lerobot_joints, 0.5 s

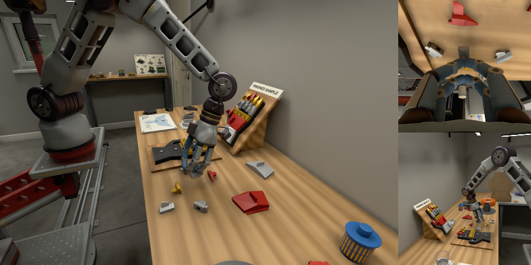R joints 36 37 97 -16 64 60, 671 -349 70, -37 -3 -93, 6 -100 1, 0, tips 18 -8 146, 18 6 146, -18 4 146, -18 -5 145. Torso joints 393. Base. Camera 519 -801 409, 33 84 -43, 93 -36 0
{"j1.pos": 35.7, "j2.pos": 37.3, "j3.pos": 96.8, "j4.pos": -15.5, "j5.pos": 64.0, "j6.pos": 60.2, "grip.pos": 0, "thumb_x.pos": 17.9, "thumb_y.pos": -7.8, "thumb_z.pos": 145.9, "index_x.pos": 18.4, "index_y.pos": 6.4, "index_z.pos": 145.6, "middle_x.pos": -18.4, "middle_y.pos": 3.8, "middle_z.pos": 145.6, "ring_x.pos": -18.4, "ring_y.pos": -5.4, "ring_z.pos": 145.2, "t1.pos": 392.8, "forward.pos": 0.0, "left.pos": 0.0, "turn_left.pos": 0.0}

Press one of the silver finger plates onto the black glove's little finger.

{"j1.pos": 27.0, "j2.pos": 33.3, "j3.pos": 98.8, "j4.pos": -10.9, "j5.pos": 67.8, "j6.pos": 69.5, "grip.pos": 0, "thumb_x.pos": 18.1, "thumb_y.pos": 6.3, "thumb_z.pos": 138.9, "index_x.pos": 18.4, "index_y.pos": -14.4, "index_z.pos": 134.8, "middle_x.pos": -18.4, "middle_y.pos": -16.1, "middle_z.pos": 134.6, "ring_x.pos": -18.4, "ring_y.pos": 13.5, "ring_z.pos": 135.3, "t1.pos": 392.8, "forward.pos": 0.0, "left.pos": 0.2, "turn_left.pos": 0.0}
